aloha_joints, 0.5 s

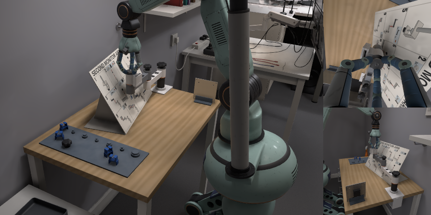R joints 8 11 99 0 60 2, 449 -67 1017, 0 -2 -100, 99 -17 0, 25, tips 0 -20 146, 17 10 146, -19 11 146. Torso joints 225. Base. Camera -214 1012 1529, 37 -79 -48, -89 -45 5
[0.140, 0.192, 1.722, 0.007, 1.054, 0.027, 0.18, 0.000, -0.020, 0.146, 0.017, 0.010, 0.146, -0.019, 0.011, 0.146, 0.225, 0.000, 0.000, 0.000]

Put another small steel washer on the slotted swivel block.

[0.140, 0.193, 1.722, 0.006, 1.054, 0.027, 0.28, 0.000, -0.029, 0.146, 0.026, 0.015, 0.147, -0.026, 0.015, 0.147, 0.225, 0.000, 0.000, 0.000]
